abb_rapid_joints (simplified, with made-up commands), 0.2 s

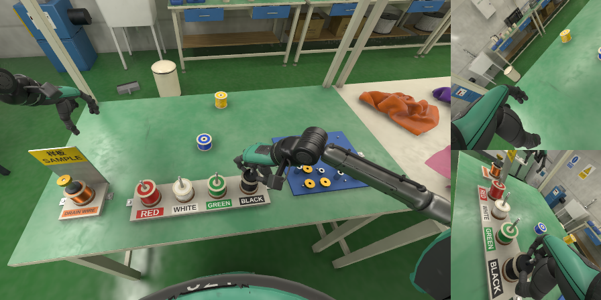R joints 16 54 -38 124 48 -57 5, 385 -128 77, -1 1 -100, 71 71 0, 20, tips 17 22 107, 17 70 108, 6 45 63, -10 43 56, -22 41 51. L joints 46 54 -36 84 65 -62 -2, 585 343 169, 1 0 -100, -96 29 -1, 74, tips 15 -2 125, 23 -91 125, 7 -91 125, -10 -40 66, -22 -39 59. Torso joints 338. Base. Head -8 49. Camera 95 -11 569, 62 -9 -78, -13 -99 1
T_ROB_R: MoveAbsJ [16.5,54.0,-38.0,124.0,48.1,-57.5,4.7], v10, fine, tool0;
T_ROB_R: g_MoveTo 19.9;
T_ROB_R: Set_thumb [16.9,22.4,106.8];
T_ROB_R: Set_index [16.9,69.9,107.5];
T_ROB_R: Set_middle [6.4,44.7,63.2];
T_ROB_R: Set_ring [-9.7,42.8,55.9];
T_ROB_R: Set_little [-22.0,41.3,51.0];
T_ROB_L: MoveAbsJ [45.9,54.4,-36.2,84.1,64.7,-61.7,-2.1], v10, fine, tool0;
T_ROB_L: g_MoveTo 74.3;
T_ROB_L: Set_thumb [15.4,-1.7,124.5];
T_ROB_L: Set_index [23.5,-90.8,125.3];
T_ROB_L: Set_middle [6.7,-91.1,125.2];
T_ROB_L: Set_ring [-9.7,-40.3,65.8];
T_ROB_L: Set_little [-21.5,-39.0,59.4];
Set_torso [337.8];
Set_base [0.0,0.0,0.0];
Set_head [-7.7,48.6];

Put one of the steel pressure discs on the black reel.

T_ROB_R: MoveAbsJ [16.3,53.9,-38.3,123.6,47.9,-57.1,4.4], v20, fine, tool0;
T_ROB_R: g_MoveTo 5.2;
T_ROB_R: Set_thumb [17.0,29.6,104.3];
T_ROB_R: Set_index [18.3,62.6,105.4];
T_ROB_R: Set_middle [6.4,44.2,63.6];
T_ROB_R: Set_ring [-9.8,42.4,56.1];
T_ROB_R: Set_little [-21.5,40.9,51.7];
T_ROB_L: g_MoveTo 73.9;
T_ROB_L: Set_thumb [15.4,-2.4,124.5];
T_ROB_L: Set_index [23.4,-91.0,125.3];
T_ROB_L: Set_middle [6.7,-91.3,125.2];
T_ROB_L: Set_ring [-9.8,-40.2,65.9];
T_ROB_L: Set_little [-21.4,-39.1,59.3];
Set_base [-0.2,-0.1,0.0];
Set_head [-7.8,48.5];
